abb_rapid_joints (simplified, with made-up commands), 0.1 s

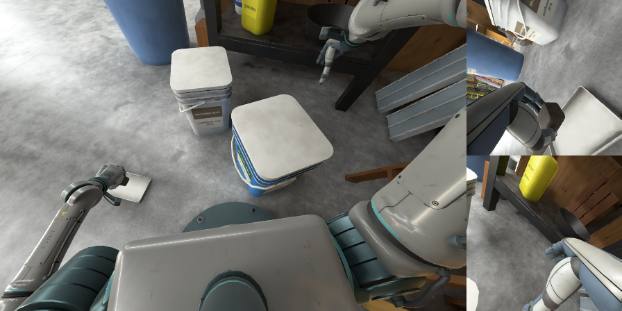R joints 158 12 -17 92 1 -31 11, 606 -394 448, 0 1 -100, 94 -33 0, 93, tips 15 -10 122, 21 103 119, 4 105 123, -13 105 119, -28 101 98. L joints 131 128 30 117 -128 -45 -2, 413 467 132, 14 40 -91, -94 34 0, 34, tips 16 -22 122, 21 -71 123, 3 -71 123, -12 -66 119, -28 -66 108. Torso joints 161. Camera 114 -8 798, 47 -6 -88, -13 -99 0
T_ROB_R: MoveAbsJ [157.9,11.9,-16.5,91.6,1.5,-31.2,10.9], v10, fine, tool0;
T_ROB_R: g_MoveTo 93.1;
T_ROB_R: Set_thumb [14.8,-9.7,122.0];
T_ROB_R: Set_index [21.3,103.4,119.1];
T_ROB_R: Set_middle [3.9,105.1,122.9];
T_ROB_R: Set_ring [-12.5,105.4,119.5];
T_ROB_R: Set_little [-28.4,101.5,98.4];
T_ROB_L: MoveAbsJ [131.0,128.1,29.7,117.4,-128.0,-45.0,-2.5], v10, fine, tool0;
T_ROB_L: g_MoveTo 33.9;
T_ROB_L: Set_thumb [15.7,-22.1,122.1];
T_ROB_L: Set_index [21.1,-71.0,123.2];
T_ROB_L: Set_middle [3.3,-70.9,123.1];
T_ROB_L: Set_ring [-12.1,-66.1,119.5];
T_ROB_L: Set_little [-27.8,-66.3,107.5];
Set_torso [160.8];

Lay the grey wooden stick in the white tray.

T_ROB_L: MoveAbsJ [131.5,128.3,28.6,116.7,-129.2,-43.9,-2.9], v50, fine, tool0;
T_ROB_L: g_MoveTo 18.9;
T_ROB_L: Set_thumb [18.0,-57.1,108.1];
T_ROB_L: Set_index [20.3,-49.9,118.3];
T_ROB_L: Set_middle [3.9,-58.2,119.0];
T_ROB_L: Set_ring [-12.0,-65.2,119.3];
T_ROB_L: Set_little [-27.8,-66.2,107.5];
